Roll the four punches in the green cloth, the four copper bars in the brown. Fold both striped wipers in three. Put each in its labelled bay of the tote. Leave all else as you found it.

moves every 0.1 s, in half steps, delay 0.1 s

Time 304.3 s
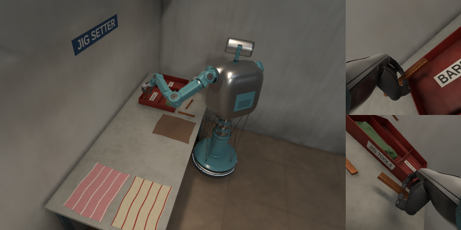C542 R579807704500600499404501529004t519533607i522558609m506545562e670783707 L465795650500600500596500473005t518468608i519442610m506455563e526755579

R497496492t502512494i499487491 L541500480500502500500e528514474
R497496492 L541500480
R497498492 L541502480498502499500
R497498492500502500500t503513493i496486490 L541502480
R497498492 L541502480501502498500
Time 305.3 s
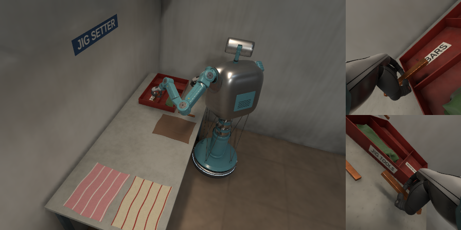C542 R577806700500600500405501530004t520532607i518558608m506545562e667783705 L487796639499600500595501470005t518468608i519442610m506455563e542762566

R500498500 L508500497
Ri499486491
hold
hold
R502498501500502500500i503488492 L500498503 B500500501
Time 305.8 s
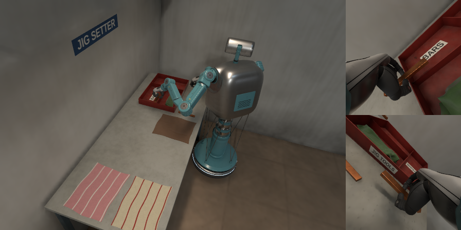C542 R577806700500600500405500530004t520532607i518558608m506545562e667782707 L490797638500600500595500469005t518468608i519442610m506455563e544763565

R506498505 L502498513500502500500 B499501504
R511498512500504500500 L504498522500504500500 B498501508
R517498517500506500500 L504498532500506500500 B498502511
R520498523500506500500i499487491 L506498542500506500500 B497503514
R522500527500506500500 L508498549500506500500 B496503517
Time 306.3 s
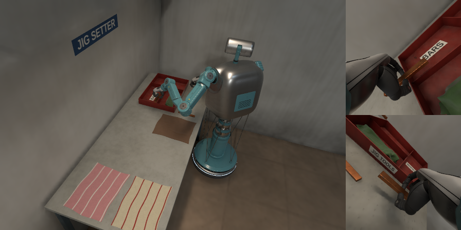C542 R577806699500600500405500531004t520532607i522558609m506545562e667782707 L490796638500600500595500469005t518468608i519442610m506455563e542762564

R525498529500508500500i497486490 L509498553502508501500e462486525 B496503520
R528498529500510500500i494486489 L510496556503510500500e458480527 B496504521
R528498532500510500500 L510498559501510498500e457482531 B496504521
R526498531500508500500i499486491 L507498556500508500500 B496504520
R525498529500508500500t502513493i502488492 L508498552500508500500 B496503519
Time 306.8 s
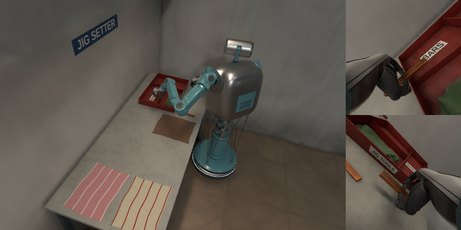C542 R577806699500600499405500531004t520532607i519558608m506545562e666783708 L490797638500600500595500469005t518468608i519442610m506455563e535759560

R523500525500506500500 L509498548500508500500 B496503517
R519498521500506500500 L508498539 B497502514
R514498517 L503498530500504500500 B498502511
R509498511500502500500 L503498518 B499501507
L502498510
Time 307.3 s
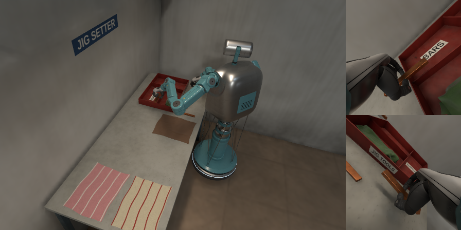C542 R577806699500600500405500530004t521532607i518558608m506545562e666783710 L490797637500600500595500470005t518468608i519442610m506455563e530755558

hold
Lt500491494i503515489
hold
hold
B499502502
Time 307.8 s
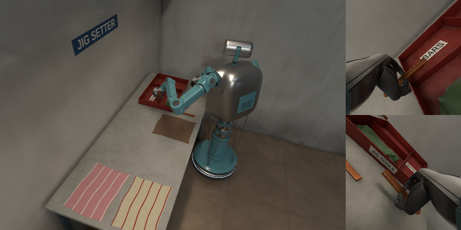C542 R577806700500600500405500530004t521532607i518558608m506545562e666784710 L490797638500600500595500470005t518468608i518442609m506455563e529754559

B496507510
B492515522
B486524535
B481531546
B477537556
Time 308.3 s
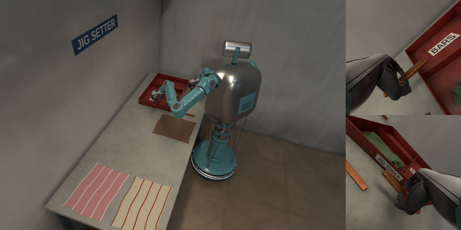C542 R569807690500600499403500524004t521532607i518558608m506545562e657784705 L486796623500600499597500475005t518468608i518442609m506455563e530754545

B474542563
B472547569
Rt500513493 B470549574
B468550576
B468550575
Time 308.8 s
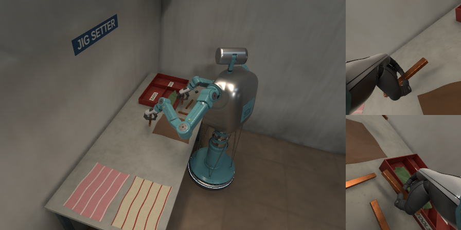C542 R543807643500600500400500500004t520532607i518558608m506545562e625783680 L479797558500600500600500500005t518468608i518442609m506455563e540754494

B469549573
B471546569
B474541563
B478536555
B482530545
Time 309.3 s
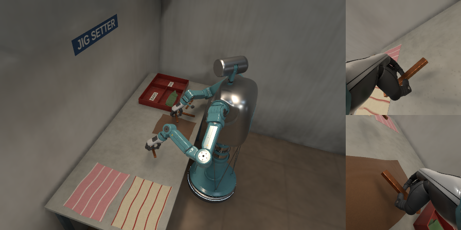C542 R529806586501600500404500473004t520532607i518558608m506545562e598783644 L490797487500600500596500527005t518468608i518442609m506455563e567754442

B487523534
B492515523
B496507511
hold
hold
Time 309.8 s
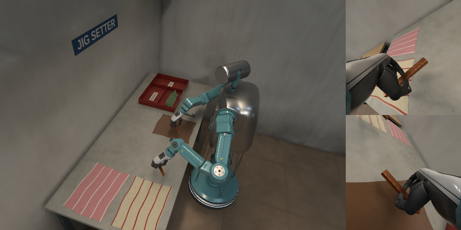C542 R528806562500600500407500462004t520532607i518558608m506545562e590783627 L501797459500600500593500538005t518468608i518442609m506455563e582754423

hold
hold
Lt499491494i504516489
Rt499513493i503487492
hold
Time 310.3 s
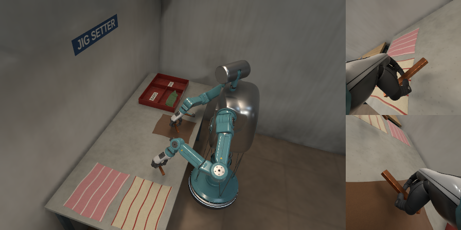C542 R528806562500600500407500462004t520532607i518558608m506545562e590784627 L501797459500600500593500538005t518468608i518443609m506455563e582754423

hold
R503500503500504500500 L502498504500502500500
R508502507500510500500 L505500512500504500500
R515504510500520500500 L507502525500508500500
R522508514497528500500 L510504535500510500500
